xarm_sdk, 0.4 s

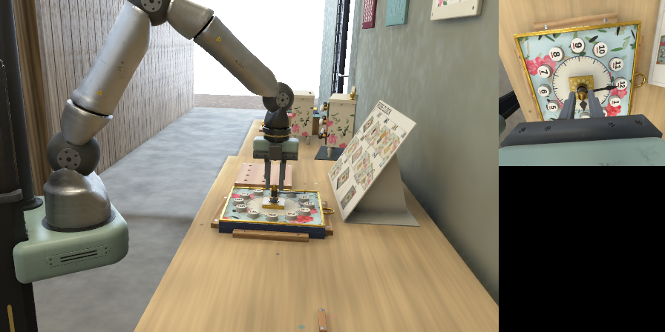R 496 -150 87, 0 0 -100, 81 -59 0, 23. Base. Camera -126 -1064 453, 49 83 -28, 86 -51 3
arm.set_servo_cartesian([495.5, -150.4, 87.4, -180.0, -0.1, 53.9])
arm.set_gripper_position(177)
base.move(0.0, 0.0, 0.0)

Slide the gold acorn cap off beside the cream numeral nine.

arm.set_servo_cartesian([496.4, -150.6, 111.7, -182.7, 1.9, 57.2])
